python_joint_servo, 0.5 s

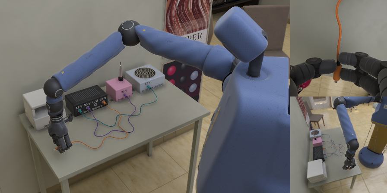R joints 95 18 -117 80 -65 9 0, 874 -75 59, 1 1 -100, -88 47 0, 3, tips 0 -15 158, 15 8 160, -15 12 160. Torso joints 731. Base. Camera 80 1024 1257, 26 -78 -56, -95 -32 2
arm.servo_j([1.659, 0.322, -2.045, 1.389, -1.132, 0.150, 0.001])
arm.gripper.move(0.003)
arm.move_thumb(0.000, -0.015, 0.158)
arm.move_index(0.015, 0.008, 0.160)
arm.move_middle(-0.015, 0.012, 0.160)
torso.move(0.731)
base.move(0.000, 0.000, 0.000)

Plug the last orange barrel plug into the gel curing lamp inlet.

arm.servo_j([1.593, 0.402, -1.930, 1.282, -1.230, 0.113, 0.565])
arm.gripper.move(0.000)
arm.move_thumb(0.000, 0.000, 0.150)
arm.move_index(0.015, -0.006, 0.152)
arm.move_middle(-0.015, 0.000, 0.153)
